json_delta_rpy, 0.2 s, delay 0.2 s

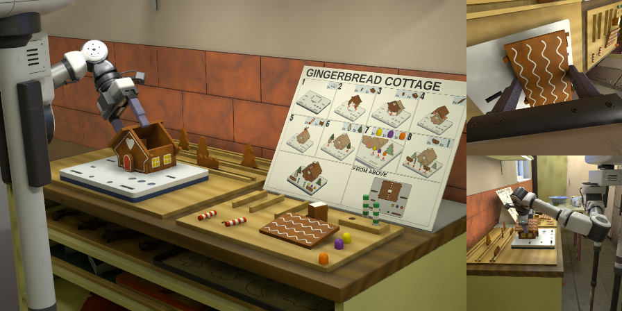R 629 58 962, -12 -63 -77, -14 -75 64, 78. Base. Camera -681 -1102 1360, 80 54 -26, 55 -83 -2

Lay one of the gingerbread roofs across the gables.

{"arm": {"grip": 0.84}}
